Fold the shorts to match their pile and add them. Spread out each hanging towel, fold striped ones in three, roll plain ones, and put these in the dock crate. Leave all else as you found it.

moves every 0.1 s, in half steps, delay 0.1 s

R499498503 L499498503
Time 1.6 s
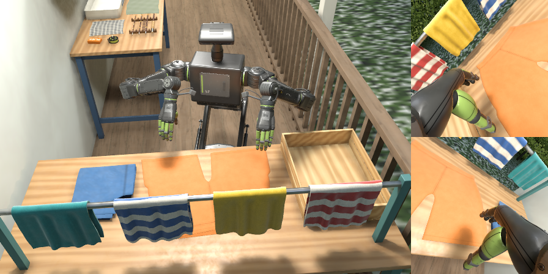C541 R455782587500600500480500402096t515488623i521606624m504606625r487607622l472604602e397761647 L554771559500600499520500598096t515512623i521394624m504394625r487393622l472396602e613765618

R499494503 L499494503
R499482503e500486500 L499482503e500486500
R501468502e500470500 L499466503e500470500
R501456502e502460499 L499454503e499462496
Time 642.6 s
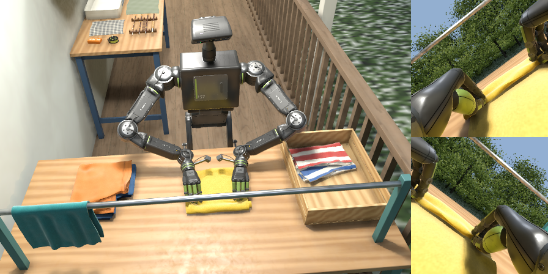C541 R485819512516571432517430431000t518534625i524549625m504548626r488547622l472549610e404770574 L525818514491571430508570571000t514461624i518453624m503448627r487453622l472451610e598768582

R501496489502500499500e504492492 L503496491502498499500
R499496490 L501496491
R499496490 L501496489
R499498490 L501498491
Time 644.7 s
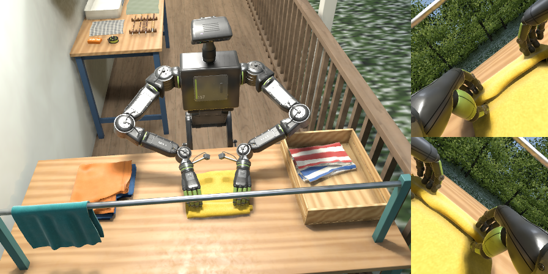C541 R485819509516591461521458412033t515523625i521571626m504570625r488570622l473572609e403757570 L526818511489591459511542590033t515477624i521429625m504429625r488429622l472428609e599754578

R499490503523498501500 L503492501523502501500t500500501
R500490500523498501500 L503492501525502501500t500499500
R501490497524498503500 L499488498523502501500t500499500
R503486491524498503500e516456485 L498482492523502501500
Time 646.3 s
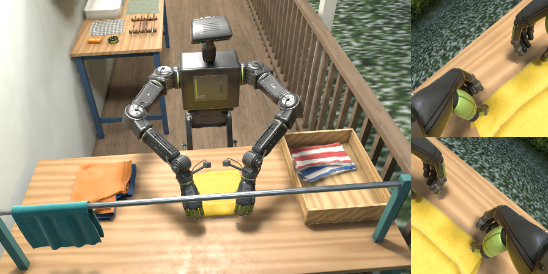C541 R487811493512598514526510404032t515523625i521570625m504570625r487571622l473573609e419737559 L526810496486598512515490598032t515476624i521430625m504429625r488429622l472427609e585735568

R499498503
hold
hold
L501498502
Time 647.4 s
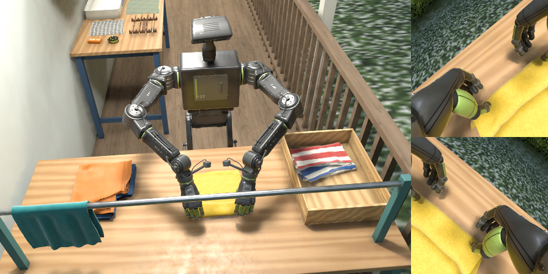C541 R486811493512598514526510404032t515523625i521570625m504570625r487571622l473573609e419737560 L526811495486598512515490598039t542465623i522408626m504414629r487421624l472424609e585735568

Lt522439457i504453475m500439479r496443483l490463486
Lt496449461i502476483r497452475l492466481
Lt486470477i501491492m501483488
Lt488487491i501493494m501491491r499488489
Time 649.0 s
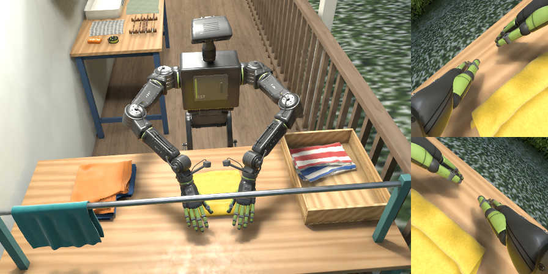C541 R487811493512598513526509404030t557604574i527643597m504653602r482645597l460623585e419737560 L526811495486598511515491598029t555396574i527357596m504347602r482355597l460377585e585735568

R498512507485500500500l500500499 L500512506485500498500
R500516506479500500500l500500499 L499516509478500496500
R500520508475500499500 L499520509474502498500
R501524510472498498500 L497524509474502498500
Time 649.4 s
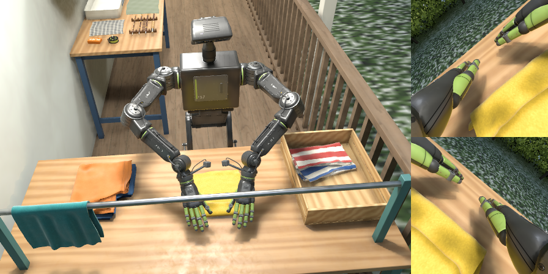C541 R486815493512599498526495404029t555604575i527643597m504653602r482645597l460623585e417738560 L526815496488599496515506599029t555396574i527357596m504347602r482355597l460377585e587735569

R501524510472498498500 L497524509474500498500
R500524508472498498500l500500501 L497522509472500498500
R500522508473498500500 L497522509472502498500
R500522508473500500500 L499524509472502496500
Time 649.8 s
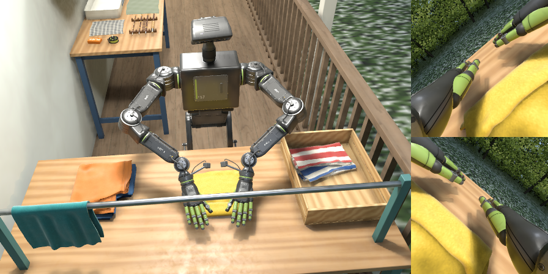C541 R487821494514597478528475407029t555604575i527643597m504653602r482645597l460623585e412749563 L526820497489597477516525596029t555396574i527357596m504347602r482355597l460377585e591746571

R500522506472500498500 L498522507474502496500
R500524506472498498500 L498524507474500498500e507552515
R500522506477498499500 L498520507476500497500e502548512
R500516506481500500500 L499516504480502498500e499538509
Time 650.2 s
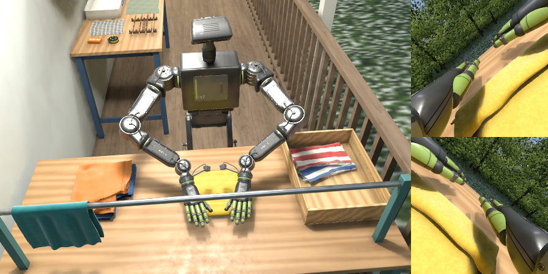C541 R487826495515591460528458414029t555604575i527644597m504653602r482645597l460623585e409761567 L525825497491591459517542589029t555396574i527357596m504347602r482355597l460377585e593757574

R499508504487500500500 L501510504487500500500
hold
R500500500
hold
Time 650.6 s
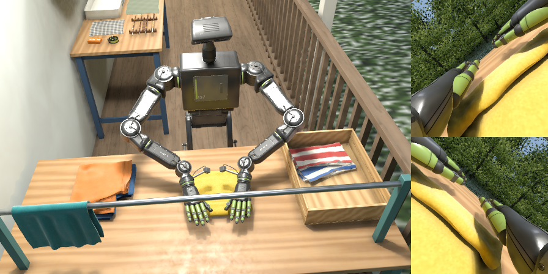C541 R487827495515588455528453416029t555604575i527644597m504653602r482645597l460623585e409764568 L525826497491588454517547586029t555396574i527357596m504347602r482355597l460377585e593760575

hold
R503498501 L498500501
R506502498501500497500 L497502497501502502500
R509506495501500496500 L496506495500502506500
R511508495502500493500e513506496 L496508495500500508500
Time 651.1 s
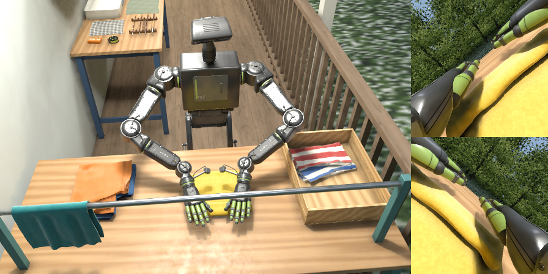C541 R488828494516588456527453416029t555604575i527644597m504653602r482645597l460623585e410765568 L525827496490588454517547586029t555396574i527357596m504347602r482355597l460377585e593761575

R513510496502500493500 L496510495502500508500
R511512495502500493500 L496510493502500508500
R507514496502500493500 L496514495500500508500
R503514497502500493500 L499514498500500508500
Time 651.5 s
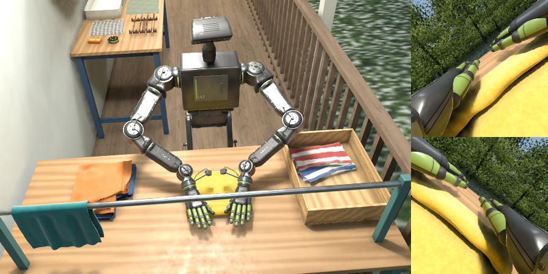C541 R490831493521588458525453415029t555604575i527643597m504653602r482645597l460623585e413768568 L524830495484588455514547587029t555396574i527357596m504347602r482355597l460377585e592764576

R502516499 L502516499
R501516502 L500516500
R499514504 L499514504
R498512507 L500512508
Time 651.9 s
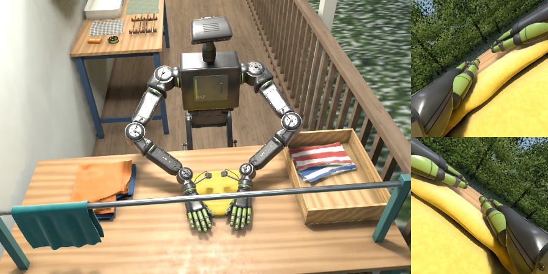C541 R491834492523588458524453415029t555604575i527644597m504653602r482645597l460623585e414771569 L524834494482588456513547587029t555396574i527357596m504347602r482355597l460377585e591768577

R498506513 L500504513
R500500519 L500500519
R498498521 L498498521
R498498521e492498502 L498498521e505496503
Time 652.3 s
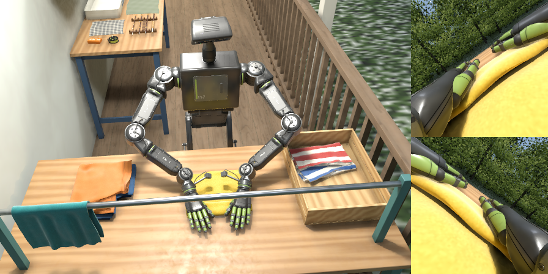C541 R491836495523588458524453415029t555604575i527644597m504653602r482645597l460623585e412772570 L524835497482588456513547587029t555396574i527357596m504347602r482355597l460377585e592769578

R498498521e494496502 L498498521
R500498521 L498498521
R498498521 L498498521
R498498521 L500498519
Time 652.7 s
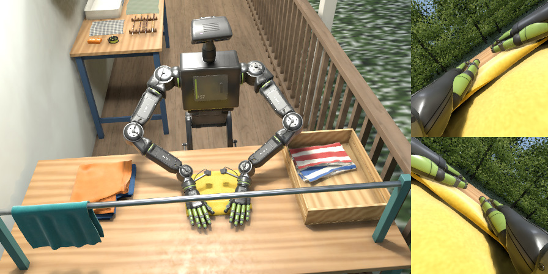C541 R491836499523588458524453415029t555604575i527644597m504653602r482645597l460623585e410772571 L523835501482588456513547587029t555396574i527357596m504347602r482355597l460377585e594768579

R498496521 L500498519
R500496521 L498496521
R500498519 L498496521
R500498519 L498498521
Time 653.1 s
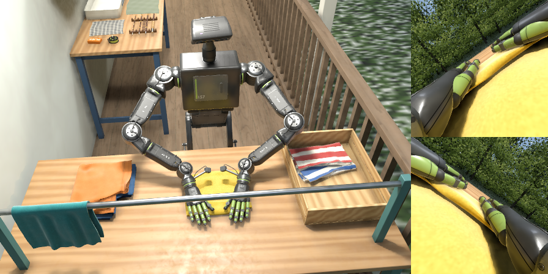C541 R490836504523588458524453415029t555604575i527644597m504653602r482645597l460623585e409772572 L523835506482588456513547587029t555396574i527357596m504347602r482355597l460377585e595769581

R498498515 L499498517
R500498513 L500498513
L500498506
R499498504
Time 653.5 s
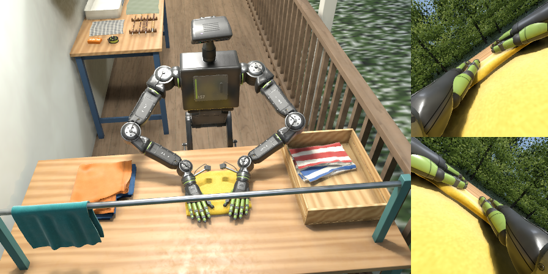C541 R490836506523588458523453415029t555604575i527644597m504653602r482645597l460623585e408773573 L523835508482588455513547587029t555396574i527357596m504347602r482355597l460377585e596769581

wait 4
L499496503
hold
hold
hold
R499498503 L501500504499502498500
R498500507499500503500 L502502506499502496500
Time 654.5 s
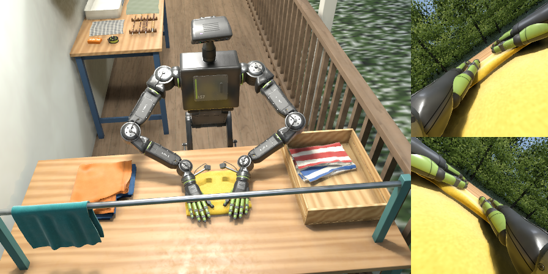C541 R490836507523588458524453415029t555604575i527644597m504653602r482645597l460623585e407773573 L523834509482588456513547587029t555396574i527357596m504347602r482355597l460377585e596769581

R497500511497500505500 L502502512498500494500e499496496
R497500516497500505500e499496498 L501500516
R495498518499500504500 L502498518499500496500
R497496518499500503500 L502498518501500496500
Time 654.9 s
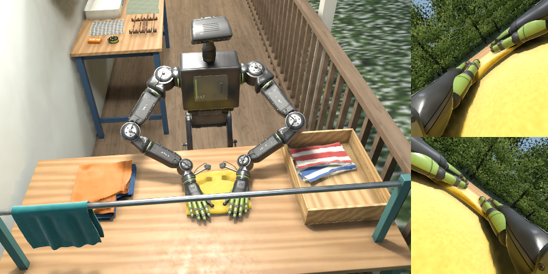C541 R489836509521588457525453415029t555604575i527644597m504653602r482645597l460623585e407772573 L523835511484588455515547587029t555396574i527357596m504347602r482355597l460377585e597769581

R498498520499500503500 L500498519501500496500
R498498520499500503500 L502496518499500496500
R498498520499500503500 L500498521
R500498519 L500498519499500498500
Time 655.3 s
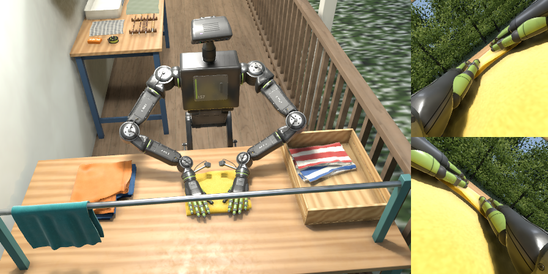C541 R489836513519588456526453416029t555604575i527644597m504653602r482645597l460623585e405773575 L524835515487588455517547587029t555396574i527357596m504347602r482355597l460377585e598769582

R500496519499500503500 L500498519
R497496518 L500498519499500498500
R497498518 L500498519
R498498520 L500496519
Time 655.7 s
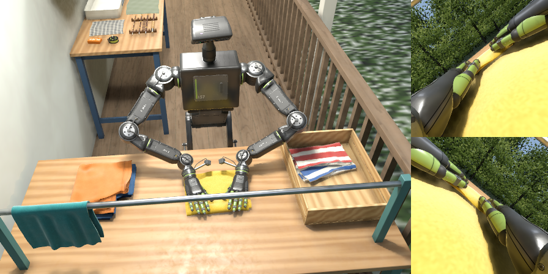C541 R488836516518588456526452416029t555604575i527644597m504653602r482645597l460623585e404773576 L523835519488588454517547587029t555396574i527356596m504347602r482355597l460377585e599770583

R500498519501500502500 L500496519499500498500e501496497
R499498517e499496498 L499498517i500500501
R498498515 L498498513
R499496511 L499498511
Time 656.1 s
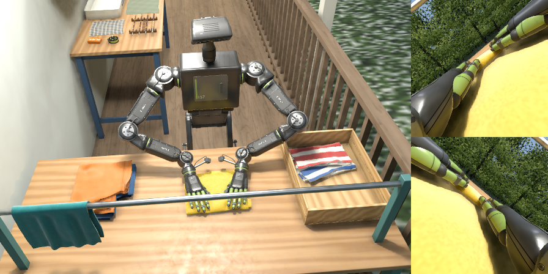C541 R488836520517588456527453416029t555604575i527644597m504653602r482645597l460623585e403773576 L523835522489588454517547586030t555396574i527356596m504347602r482355597l460377585e599769584

L500498508
R501498504
Li500500499
R501498502
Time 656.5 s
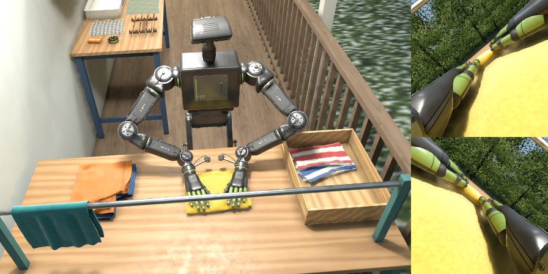C541 R488836521517588456527453416029t555604575i527644597m504653602r482645597l460623585e403773576 L523835523489588454517547586030t555396574i527356597m504347602r482355597l460377585e600770584

Li500501500
R499500503 L501500502
R499502504499500503500 L501502502i500500501
R500504506 L500502506
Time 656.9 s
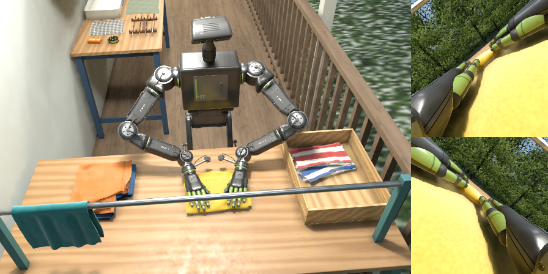C541 R488836521517588456527453416029t555604575i527644597m504653602r482645597l460623585e403773576 L523835523489588454517547586029t555396574i527357596m504347602r482355597l460377585e600770584

R501502510 L499502511500498500500
R500500513 L500500515
R498498515 L498500515
R498498515 L498500515
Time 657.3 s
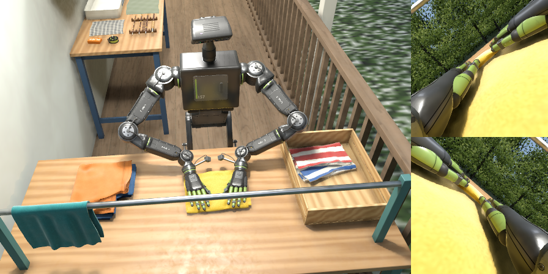C541 R488836523516588456527453416030t555604575i527644596m504653602r482645597l460623585e403774577 L523835525489588454517547586030t555396574i527356596m504347602r482354597l460377585e600771585

R498498515l500500499 L498500515r500501501
R500500513 L500498515
R500500513 L500498513
R500498515 L498500513i500501500r500501501
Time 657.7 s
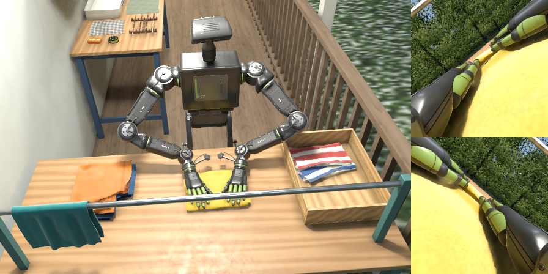C541 R488837526516588455527453416030t555604575i527644596m504653602r482645597l460623585e402775578 L523835528489588454517547587030t555396574i527356596m504347602r482355597l460377585e600771586

R498498515l500500501 L498500513r500501501
R498498513 L500498515i500502501
R498498513e499498498 L500498515
R500498513l500500499 L498498513r500500499
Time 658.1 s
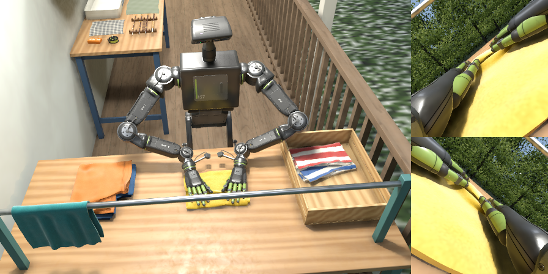C541 R487837529516588456527453416030t555604575i527644596m504653602r482645597l460623585e402775579 L523835531489588454517547587029t555396574i527357596m504347602r483356598l460377585e601772586

R500498513i499499501 L498500513i500501501
R499500511 L499498511
R499498509l500501499 L500498508i500501502e499494496
R500498506l500502497 Lr500500501e499494496
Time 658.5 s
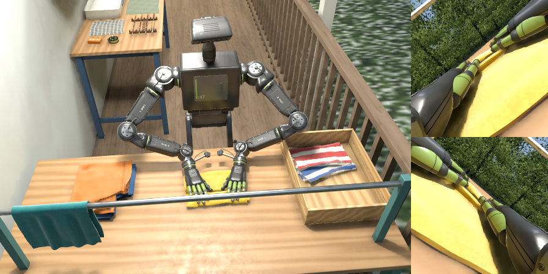C541 R487836531516588455527453416029t555604575i526643597m504653602r482645597l460622586e401775579 L523835533489588454517547587029t555396574i527357597m504347602r483355597l460377585e601772587

Rl500501498
Rl499502497 Li500501501
Ri501500500l499501498
R500498500l499502496
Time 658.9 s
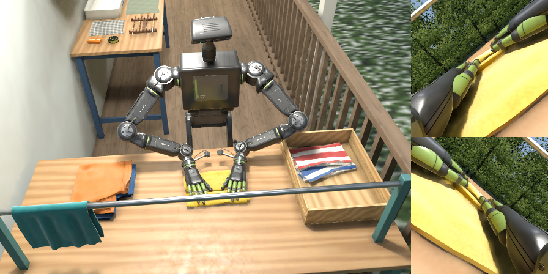C541 R487836531516588456527453416029t555604575i526643597m504653602r482645597l460623586e401775579 L523835533489588454517547587029t555396574i527357597m504347602r483355598l460377585e601772587

R501500496l500501497 L501500497
R501502489l500502496 L501502491i500500501
R500500481l500502495 L501502483502502499500
R501500475l499503494 L501500477i500500501
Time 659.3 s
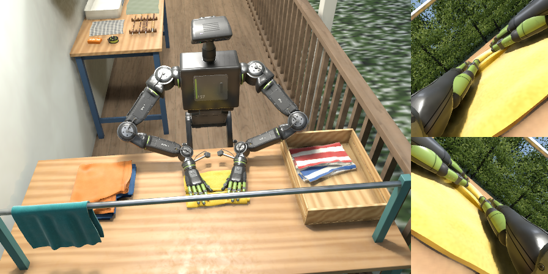C541 R487837529516588455527453416029t555604575i527644597m504653602r482645597l460623586e402775579 L523836531489588454517547587030t555396574i527356597m504347602r483355598l460377585e601772586

R502500472l499503493 L502500472500500500500i500501500
R502498472l499504492 L501498470i500499498
R502498472i499500500 L502498472l499500500
R502498472l500499502e508490487 L502498472i500499498e492490488
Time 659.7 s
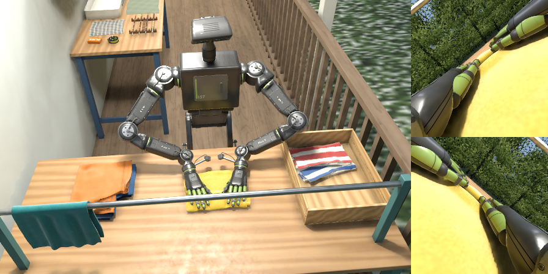C541 R488837522516588455527453416030t555604575i527644596m504653602r482645597l459627578e403775577 L523836524489588454517547586029t555396574i527357598m504347602r483355597l460377585e600771585

R502498472l501496507 L502498472i500499498
R502498472i500499501l501495508 L502500472i500499497l500501501
R502498472l500498504 L502500472i500498496
R502496474 L502498474i500498495
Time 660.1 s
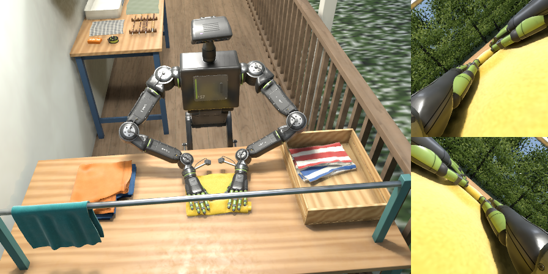C541 R488837516516588456527453416029t555604575i527643597m504653602r482645597l460623585e405773575 L524836518489588454517547586029t555396574i526358599m504347602r483355598l460377585e598770583

R501490477 L504492478i500497494
R501484483502500499500 L501484483i501497493
R500474492504500501500 L499474490504500499500i501500500
R500470500509500501500e496468487 L499470498510500497500i500502504e502466487
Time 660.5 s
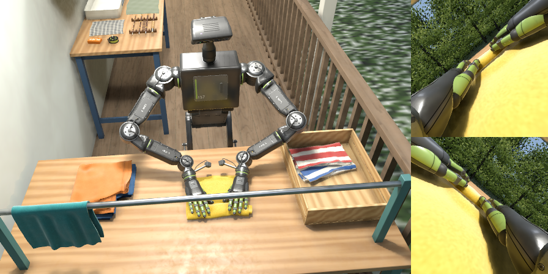C541 R488834512516589457527454415029t555604575i527643597m504653602r482645597l460623585e406771573 L524833514489589455518546587031t555396574i527354592m504347602r483355598l460378585e598768581

R499466503509500501500 L501466502510500499500i499504506e504462486
R498468501509500503500 L501468502510500499500i500501502
R496470501509500503500 L500468500510500497500
R496468499509500503500 L497468499510500497500
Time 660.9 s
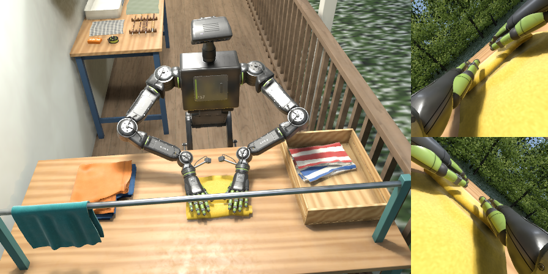C541 R488828512514592463528461412029t555604575i527643597m504653602r482645597l460623585e404764571 L524827514491592462518539590030t555396574i527357597m504347602r483355598l460378585e599760579

R494468495511500503500 L501470496512500498500
R495470491516500503500 L502470493516502499500
R496472489516500505500 L505470488516502499500
R497472484516498503500e508458485 L505472484516500497500
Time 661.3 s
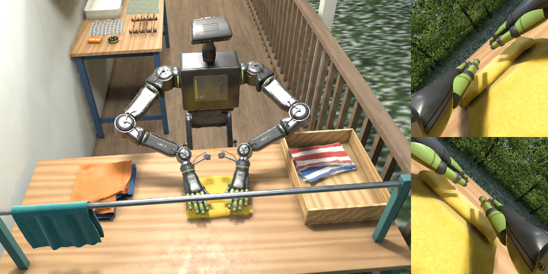C541 R486822511511596473529471409029t555604575i527643597m504653602r482645597l460623585e404757569 L525821513492596473519528594030t555396574i527356596m504347602r483355598l460378585e599752577

R497472482513500502500e510454484 L505474484514500498500
R494474481513500502500e510460486 L505476484512500498500
R496480487511500503500 L506480486510500499500e491468490
R497484490507500502500 L503484491508500500500e491474492
